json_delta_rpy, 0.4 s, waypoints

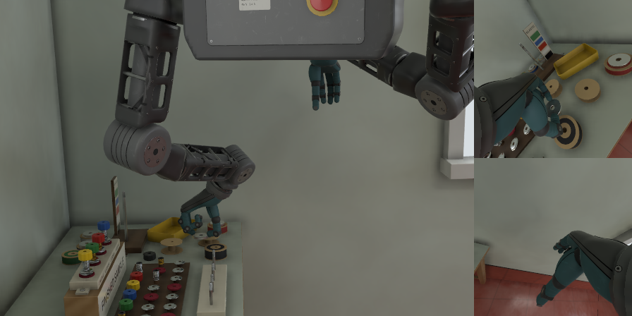R 525 74 367, 0 0 -100, 100 0 0, 96, tips 15 -12 123, 21 106 124, 4 106 125, -13 107 122. L 366 344 46, 0 0 -100, -3 -100 0, 20, tips 17 -23 107, 18 -70 108, 6 -45 65, -10 -42 58. Base. Camera -1081 -275 591, 92 33 -21, 33 -94 -3

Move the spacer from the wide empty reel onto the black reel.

{"right": {"position": {"x": 0.1, "y": 0.0, "z": 0.4}}, "left": {"position": {"x": -2.5, "y": -41.1, "z": -3.8}, "rotation": {"roll": -0.1, "pitch": 0.0, "yaw": 0.0}, "grip": 0.05, "thumb": {"thumb_x": -0.7, "thumb_y": -2.7, "thumb_z": -1.9}, "index": {"index_x": 0.5, "index_y": 5.1, "index_z": -1.1}, "middle": {"middle_x": 0.0, "middle_y": -0.1, "middle_z": 0.0}, "ring": {"ring_x": 0.1, "ring_y": 0.8, "ring_z": 0.5}}, "base": {"forward": -0.1, "left": -0.1, "turn_left": 0.0}}
